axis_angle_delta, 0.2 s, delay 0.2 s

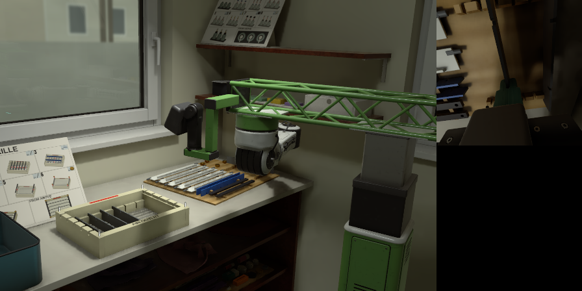R 642 -587 60, 0 0 -100, -6 -100 0, 3. Base. Camera -322 1280 678, 51 -82 -25, -84 -54 3

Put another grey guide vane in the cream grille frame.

position: 1.6 7.9 0.9; rotation: 0.14 -0.10 0.98 2.4; gripper: 0.0
base: 0.0 0.0 0.0
